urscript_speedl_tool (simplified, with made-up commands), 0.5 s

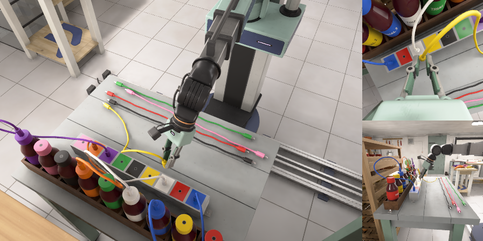R -45 731 400, -33 87 -36, -64 7 77, 15. Base. Camera 1666, -1 80 60, 100 1 0

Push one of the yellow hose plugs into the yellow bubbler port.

speedl(in_tool([0.031, 0.030, 0.070, 0.00, 0.10, -0.10]), a=5)
rq_move(255)
set_base([0.000, 0.000, 0.000])
